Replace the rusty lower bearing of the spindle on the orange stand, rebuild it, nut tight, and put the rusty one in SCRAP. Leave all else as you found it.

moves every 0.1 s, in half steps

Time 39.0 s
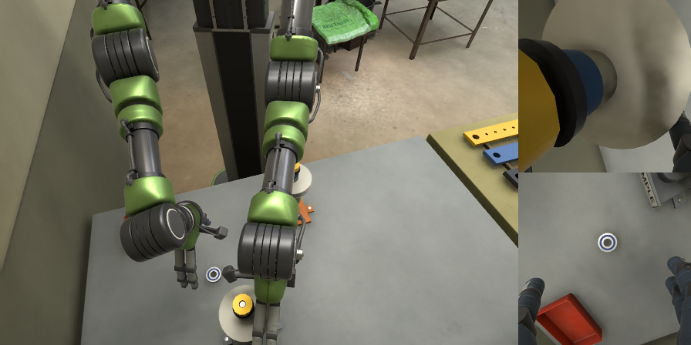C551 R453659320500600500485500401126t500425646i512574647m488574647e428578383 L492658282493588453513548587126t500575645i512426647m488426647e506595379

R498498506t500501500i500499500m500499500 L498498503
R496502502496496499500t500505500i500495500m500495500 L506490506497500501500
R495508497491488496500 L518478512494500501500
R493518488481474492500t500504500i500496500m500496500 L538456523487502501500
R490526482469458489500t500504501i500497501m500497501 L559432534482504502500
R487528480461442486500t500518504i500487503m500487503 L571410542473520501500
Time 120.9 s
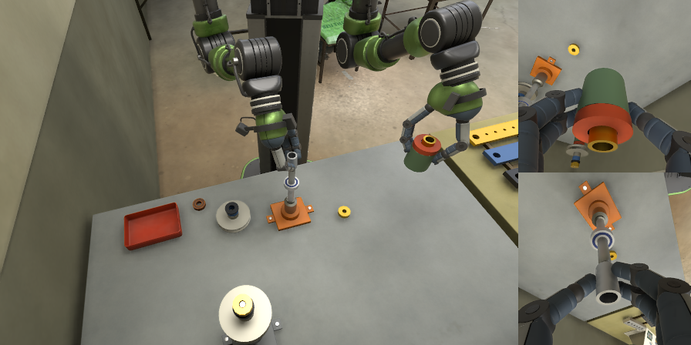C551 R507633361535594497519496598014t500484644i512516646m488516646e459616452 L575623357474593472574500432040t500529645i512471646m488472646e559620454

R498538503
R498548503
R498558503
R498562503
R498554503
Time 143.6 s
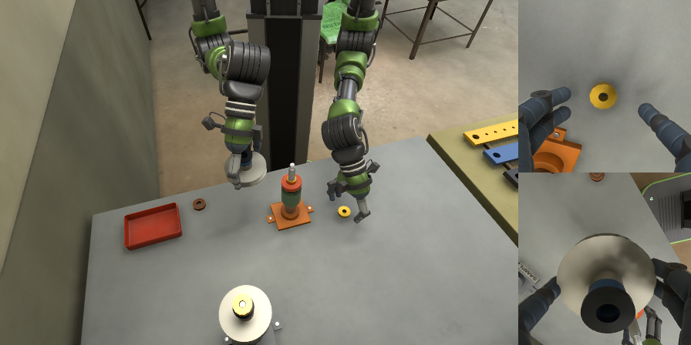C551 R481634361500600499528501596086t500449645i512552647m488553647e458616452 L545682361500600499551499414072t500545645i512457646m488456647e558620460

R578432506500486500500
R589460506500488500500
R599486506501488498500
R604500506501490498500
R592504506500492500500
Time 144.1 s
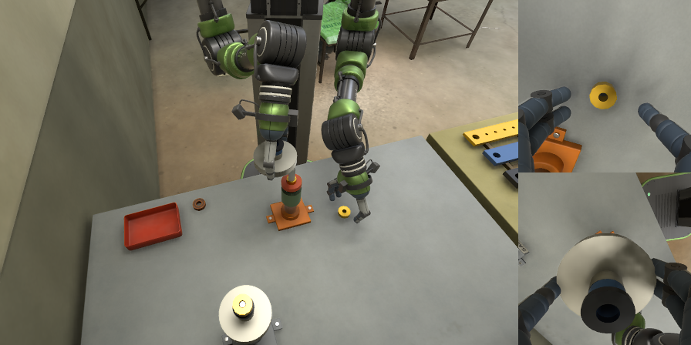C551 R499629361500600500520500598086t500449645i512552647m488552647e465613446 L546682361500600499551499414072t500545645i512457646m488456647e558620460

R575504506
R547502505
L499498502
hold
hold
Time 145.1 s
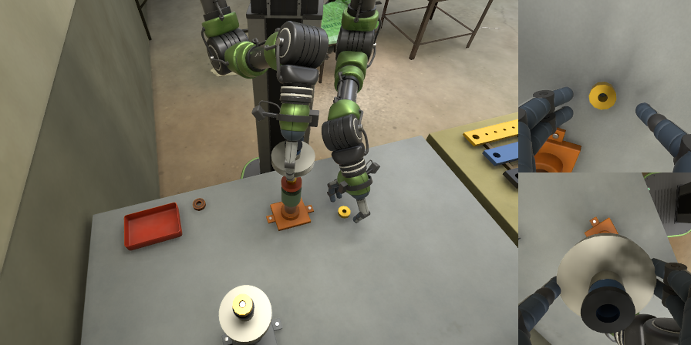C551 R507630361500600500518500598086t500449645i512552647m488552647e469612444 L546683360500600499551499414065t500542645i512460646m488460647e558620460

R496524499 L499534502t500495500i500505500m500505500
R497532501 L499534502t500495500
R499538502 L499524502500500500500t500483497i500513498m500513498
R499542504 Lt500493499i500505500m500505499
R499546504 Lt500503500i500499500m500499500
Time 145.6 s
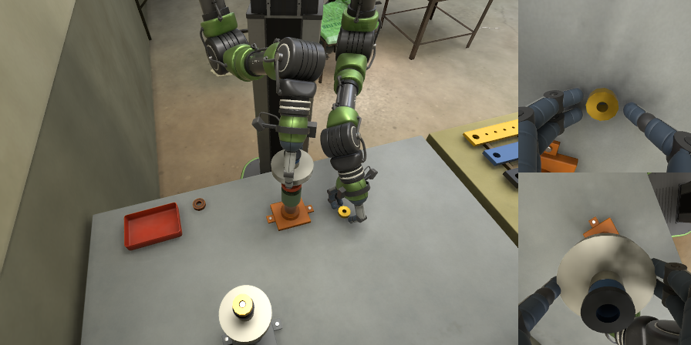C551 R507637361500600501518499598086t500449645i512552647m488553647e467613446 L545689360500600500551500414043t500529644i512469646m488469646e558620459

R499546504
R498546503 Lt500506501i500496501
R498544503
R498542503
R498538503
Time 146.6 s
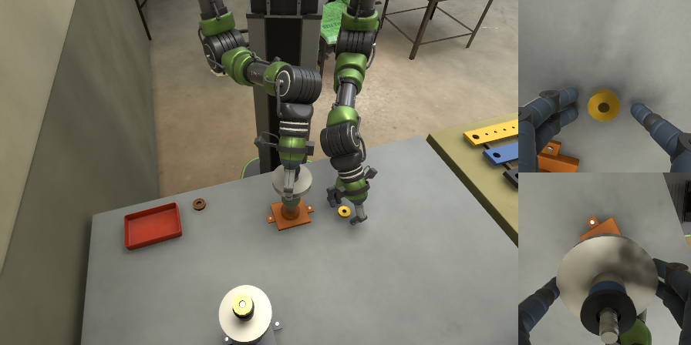C551 R507651361501600499518500598086t500450644i512553646m488553646e465614449 L545689361500600499551500414056t500537645i512464647m488464646e558620458

R497532505
R497514505
R498496506
R499494504
R499494504
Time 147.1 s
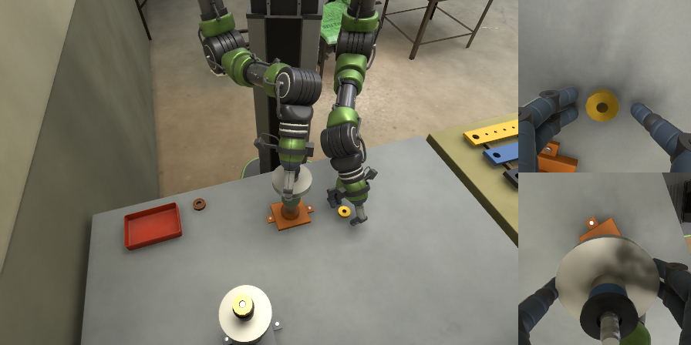C551 R507651361501600500518499598086t500450644i512553646m488553646e465615450 L546689360500600500551500414056t500537645i512464647m488464646e558620459

hold
L499496504500500500500
hold
hold
R498498503t500522499i500482500m500481500 L499502502t500492500i500509500m500508500
Rt500499500i500500501m500500501 L501504503t500488500i500512500m500512500
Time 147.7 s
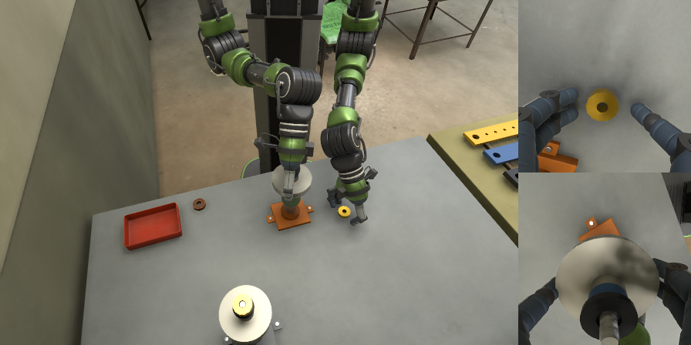C551 R507651361501600501518499598086t500450644i512553646m488553646e465615450 L546689360500600500551500414053t500536645i512465647m488465646e558620459

R495498504t500499500i500501500m500501500 Lt500488500i500512500m500512500
Rt500498500i500503500m500503500 Lt500488500i500513500m500512500
Rt500497500i500503500m500503500 Lt500489500i500511500m500511500
R493500503t500490500i500507500m500508500 Lt500492498i500507498m500505499
R480500506t500482500i500514500m500514500 Lt500480490i500516493m500513494
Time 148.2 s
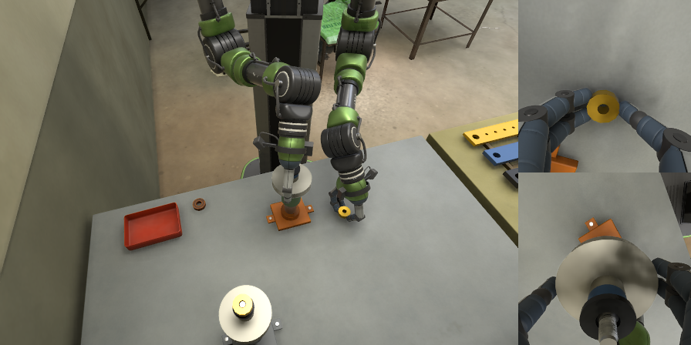C551 R507651361501600500518499598097t500444645i512557647m488558647e465615450 L546689361500600500551500414026t500522646i512478648m488480647e558620459

R460500510t500487501i500510500m500510500 Lt500471483i500524488m500521490
R427498517m500504500 Lt500478489i500520492m500517493
R398500521500504500500t500500501m500499500 Lt500478490i500524491m500520493
R378510525500512500500
R369522524500522500500t500501500 Lt500478491
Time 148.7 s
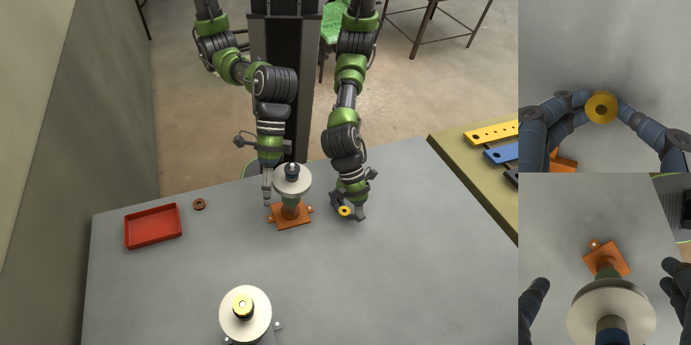C551 R493651364501600500520499598119t500431646i512568647m488567647e458617456 L546689360500600500551500414023t500519643i512478646m488480646e558620459

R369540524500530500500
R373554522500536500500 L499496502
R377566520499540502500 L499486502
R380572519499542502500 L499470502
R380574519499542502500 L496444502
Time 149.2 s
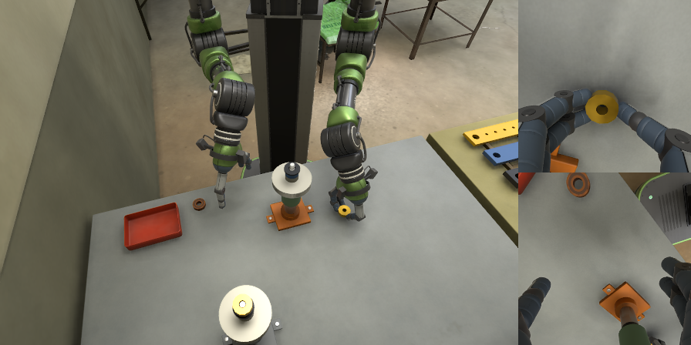C551 R468662368501600500542499591118t500432645i512568647m488567647e451619466 L546688361500600500551500414023t500519644i512478646m488481646e558620459

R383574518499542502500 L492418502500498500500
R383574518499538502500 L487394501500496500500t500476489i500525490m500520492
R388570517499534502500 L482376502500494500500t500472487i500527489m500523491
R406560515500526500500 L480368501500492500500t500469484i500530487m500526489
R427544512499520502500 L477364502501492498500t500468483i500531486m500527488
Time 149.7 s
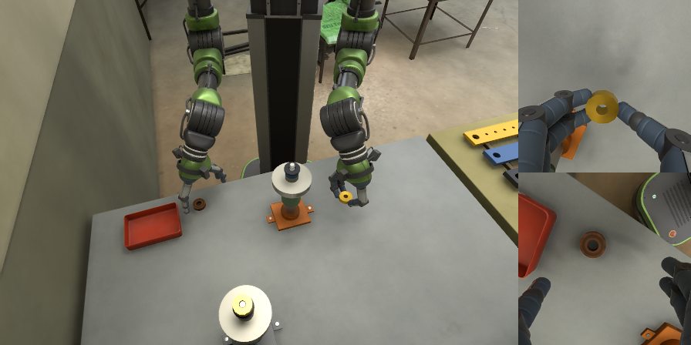C551 R445676371501600500563499577118t500432645i512568647m488567647e449620471 L543668361500600499553499415023t500519644i512479646m488481646e558620459

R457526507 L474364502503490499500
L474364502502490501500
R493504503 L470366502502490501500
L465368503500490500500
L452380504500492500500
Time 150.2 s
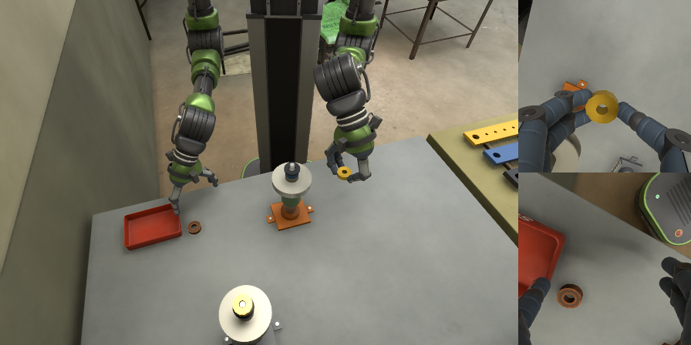C551 R440680371500600499567500574118t500432645i512568647m488567647e449620471 L538642360500600500559500419022t500519644i512479646m488481646e555619450

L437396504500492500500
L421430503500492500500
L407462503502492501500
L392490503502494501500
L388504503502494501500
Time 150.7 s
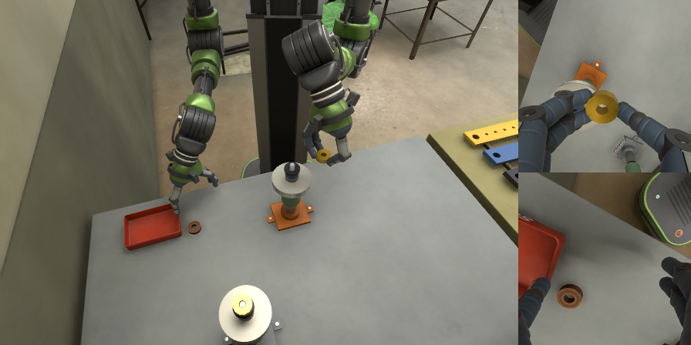C551 R440680371500600499567500574118t500432645i512568647m488567647e449620471 L522629361500600500563500422022t500519644i512479646m488481646e547617440

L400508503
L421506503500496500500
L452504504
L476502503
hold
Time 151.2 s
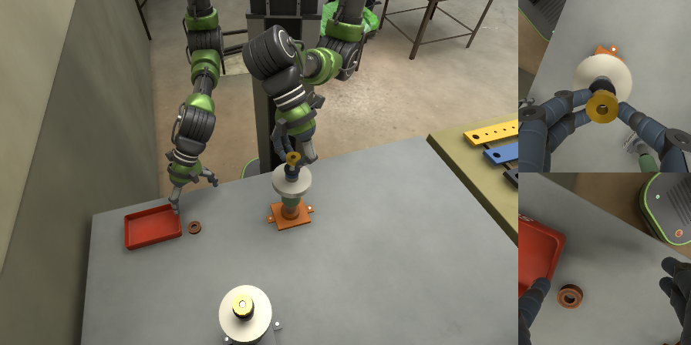C551 R440680371500600499567500574118t500432645i512568647m488567647e449620471 L508630361500600500565500424022t500519644i512479646m488481646e541615436

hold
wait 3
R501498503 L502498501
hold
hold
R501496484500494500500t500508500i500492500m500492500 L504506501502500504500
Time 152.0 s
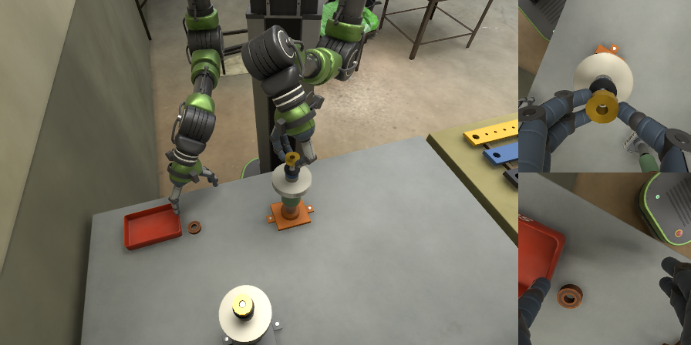C551 R440680371500600499567500574118t500432645i512568647m488567647e449620471 L507630361500600500565500424022t500519644i512479646m488481646e541615436

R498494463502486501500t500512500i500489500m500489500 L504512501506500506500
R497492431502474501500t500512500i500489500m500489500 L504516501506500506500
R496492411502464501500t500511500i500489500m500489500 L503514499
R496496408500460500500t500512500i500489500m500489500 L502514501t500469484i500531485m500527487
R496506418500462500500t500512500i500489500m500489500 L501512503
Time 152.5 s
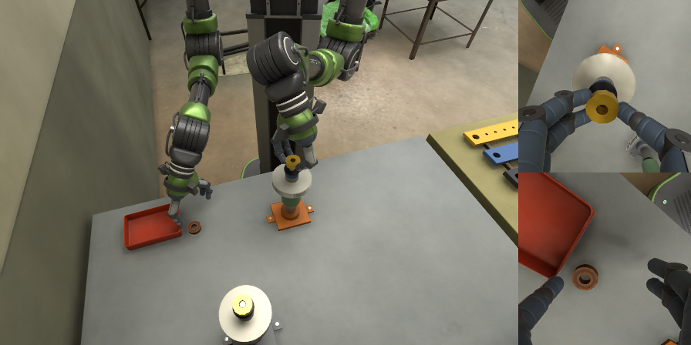C551 R439679361500600501556499583089t500447646i512553647m488553647e449619460 L508632361497600503565504424022t500519644i512479646m488481646e542615436

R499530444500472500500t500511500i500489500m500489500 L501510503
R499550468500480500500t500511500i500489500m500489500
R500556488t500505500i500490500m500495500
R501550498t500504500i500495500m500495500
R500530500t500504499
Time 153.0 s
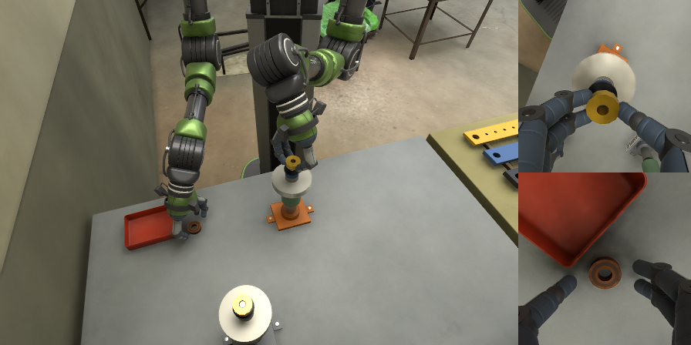C551 R439687352500600501542499591060t500461646i512537647m488539647e448617453 L508633361497600503565504424022t500520644i512479646m488482645e542616436

Rt500515497i500491498m500488498 L502506504
Rt500504499i500496499m500497499
R502500501t500497501i500499500m500501500
Ri500503501m500504501
Ri500503501
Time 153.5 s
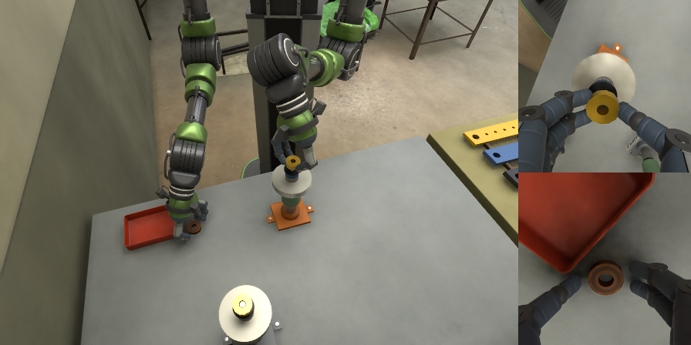C551 R439689352500600501542499591050t500466645i512533646m488534646e448617452 L508633361497600503565504424022t500520644i512479646m488482645e542616436

hold
Ri500501500
L501504506
L498502506
hold
L497502508
L498504506
L500506507
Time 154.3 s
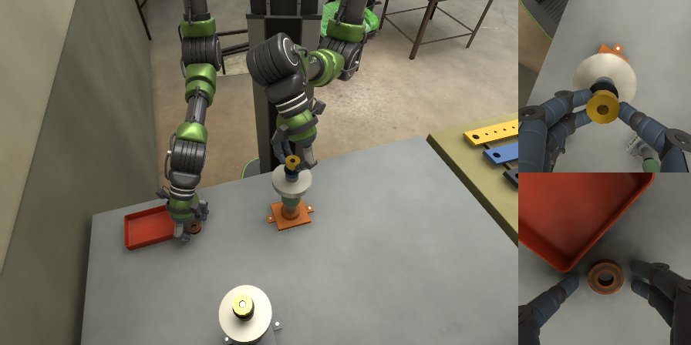C551 R439689352500600501542499591055t500464646i512535647m488536647e448617452 L507633361497600503565504424022t500520644i512479646m488482645e542616436

L501504503
hold
L502500501
hold
hold
R501502503497500501500t500509500i500491500m500491500 L501502503
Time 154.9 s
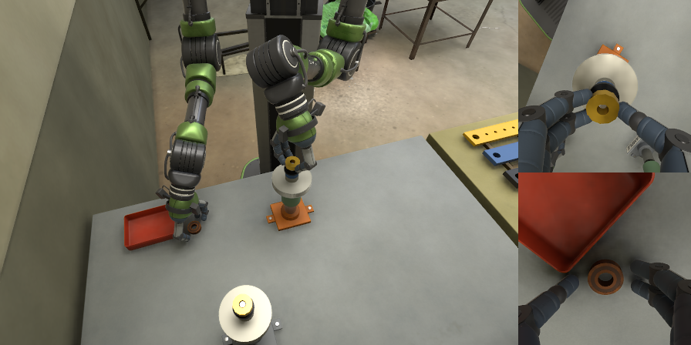C551 R439689352500600501542499591055t500464646i512535647m488536647e448617452 L507634361497600503565504424022t500520644i512479646m488482645e542616437

R499504502t500512500i500488500m500488500 L501506503500504500500
Rt500512500i500488500m500488500 L501506503500516500500
Rt500506499i500496499m500496499 L501504503500532500500
Rt500519493i500485496m500485496 L501502503500544500500
R501500503t500531485i500476491m500476491 L501502503500550500500
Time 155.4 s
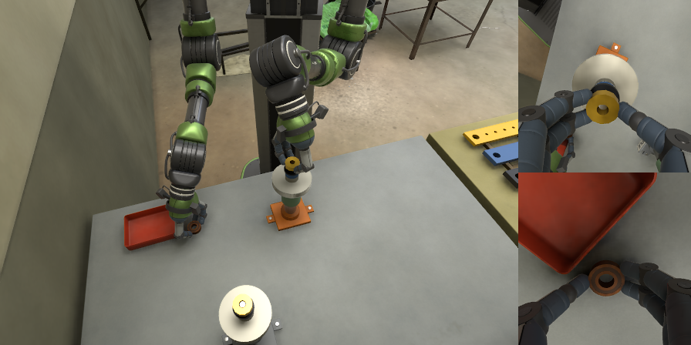C551 R439689352500600500542500591030t500477644i512524646m488524646e448617453 L507635361498600503552504415022t500520644i512479646m488482645e543616438

R502486501t500534482i500471489m500472489 L501502503500552500500
R503464502498500499500t500532484i500471488 L501502503500552500500
R508432510498498496500t500530485m500472489 L501502503499552502500
R516404520496498492500 L501502503499552502500
R528388538493498488500 L501502503499554502500
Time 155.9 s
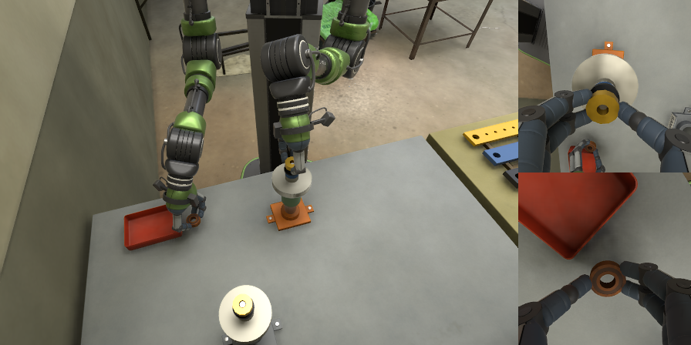C551 R440679353502600498541501591028t500479643i512524646m488524646e448618456 L507635361499600504519504402022t500520644i512479646m488482645e546617441

R541384551492500483500 L501502503500554500500
R553388566492500480500 L500502500500554500500
R560394576491498477500 L500502500500550500500
R566400582489498476500 L502496501500538500500
R568402583489498476500 L502490501
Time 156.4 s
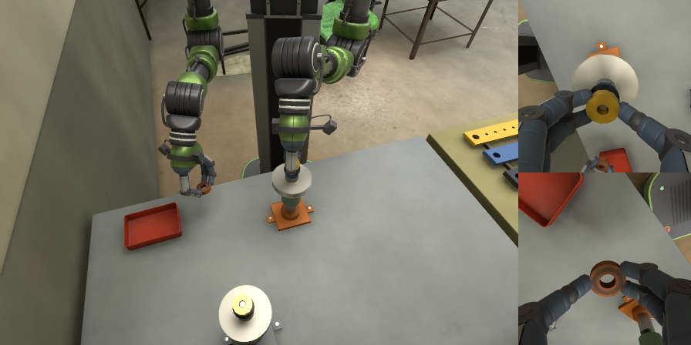C551 R450660365514599492541501591028t500479643i512524646m488524646e449620470 L507635361500600504489504401022t500520644i512479646m488482645e548618443

R568406583491498477500
R565410579493498478500
R556424568495498482500
R544440553
R527464535
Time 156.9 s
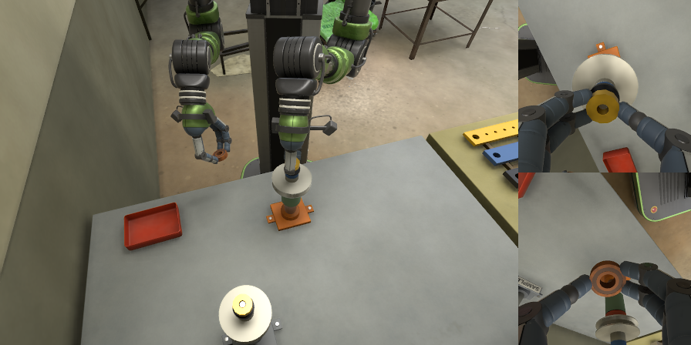C551 R462642379527595487540501592028t500479643i512524646m488524646e448620483 L507635361500600504485504401022t500520644i512479646m488482645e548618443

R514480519499500497500
hold
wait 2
Lt500476490i500524490m500520492
L502494501t500491498i500509498m500507498
Rt500529486m500471488 Lt500501500i500499500m500499500
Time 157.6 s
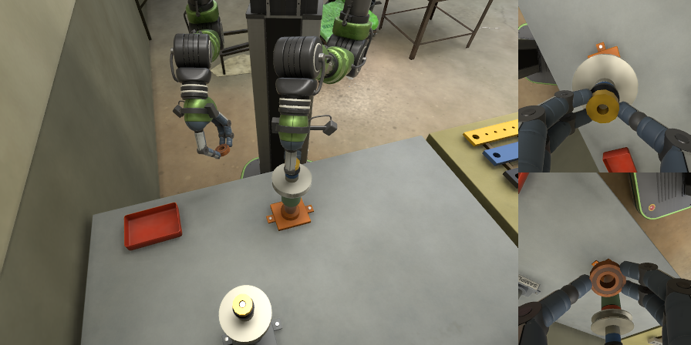C551 R463641381528595487540501592028t500479643i512524646m488524646e448619484 L507634361500600504485504401023t500520644i512479646m488481646e548618443

Lt500502500i500498500m500498500
Lt500503499i500497499m500497499
L499500502500498500500t500504499i500497499m500497499
L492504509497484501500t500513501i500488500m500486500
L481508518496470499500t500521501i500481500m500477500
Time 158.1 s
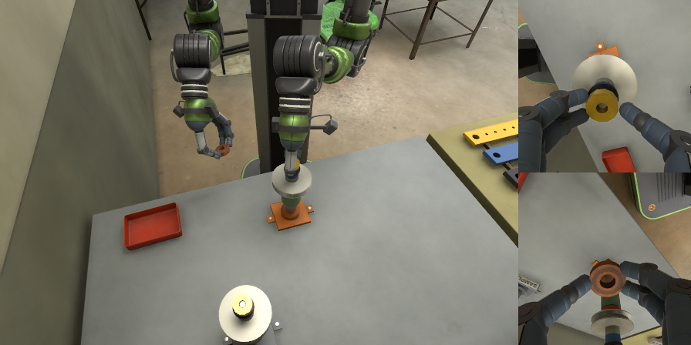C551 R463641381528595487540501592028t500479643i512524646m488523646e448619484 L507634361500600504487504401036t500527644i512473646m488475645e548618442

L473506545494458498500t500525501i500476500m500474501
L468504567493454500500
L467500583496458499500i500490500
L472500587497468501500t500504500
L502500578
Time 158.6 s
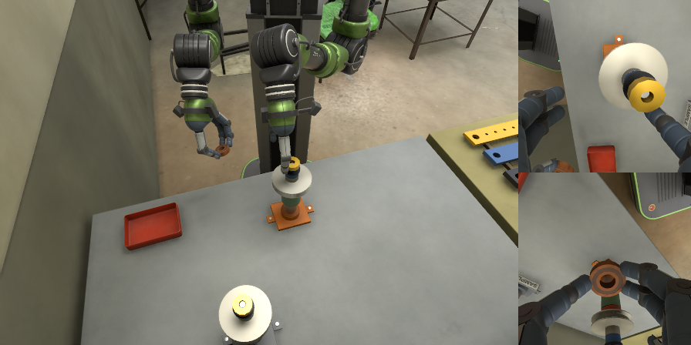C551 R463641381528595487540501592028t500479643i512524646m488523646e448619484 L500635372500600500514500401087t500554645i512450647m488450647e549619448

L538500563
R503498502 L568500528
L585502491501494498500t500498501
L561502451
Rt500529487i500471487 L522504426t500508500
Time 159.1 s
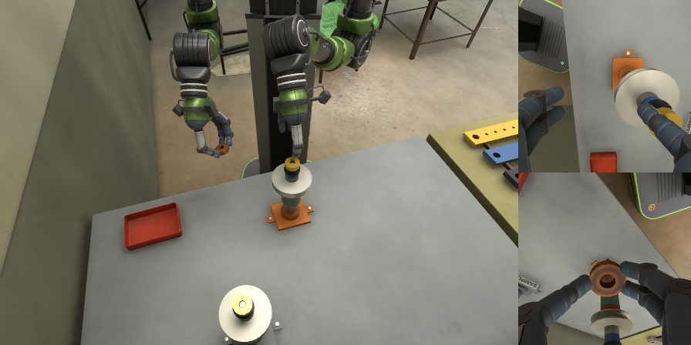C551 R463641381528595487540501592028t500479643i512524646m488523646e448619484 L508635379500600500517500401078t500544646i512449647m488449646e554620455

L470502432t500510499
L435502457t500510499
L426500504t500506499
L440498547
Rt500529487i500472488m500473488 L484498571t500498500
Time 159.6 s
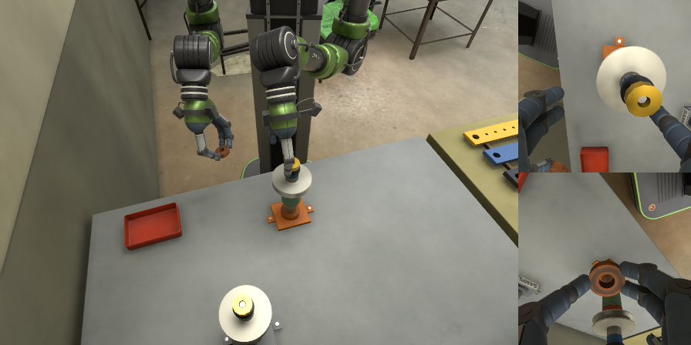C551 R463641380528595487540500592028t500478644i512523646m488523646e448619484 L501636371500600500518500402090t500556645i512449647m488449646e548619448

L526498570
L562500541t500494501
Rt500528488i500473489m500474489 L582502503t500495501
L570502460
L536502430
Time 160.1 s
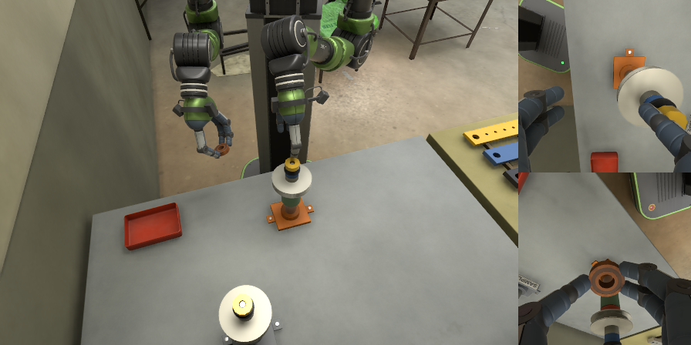C551 R463641381528595487540501592028t500478644i512523646m488523646e448619484 L508636379500600500517500401079t500545646i512449647m488449646e554620455

L488502427t500508499
L445502445t500510499
L425500486t500508499
L430498530
Ri500474490m500475490 L467498565
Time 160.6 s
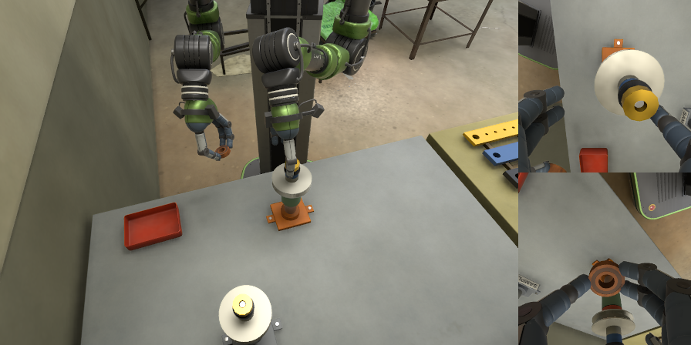C551 R463641380528595487540501592028t500478644i512523646m488523646e448619484 L501636370500600500518500402090t500556645i512449647m488449646e548619447

L511498574t500499500
Rt500527489 L551500553t500497500
L576500519t500495501
L576502476
Ri500475490m500476490 L551502445
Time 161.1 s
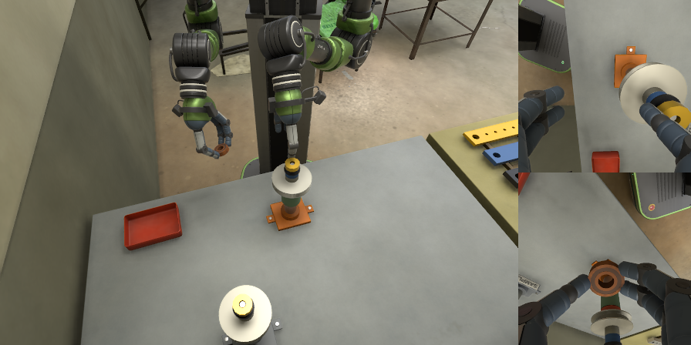C551 R463641381528595487540501592028t500477644i512522646m488522646e448619484 L507636380500600500517500401079t500546646i512449647m488449646e554620455

Rt500527489i500476491 L524502442t500508500
Rt500526489m500477491 Lt500510499
Ri500477491 Lt500510499
hold
Lt500502500
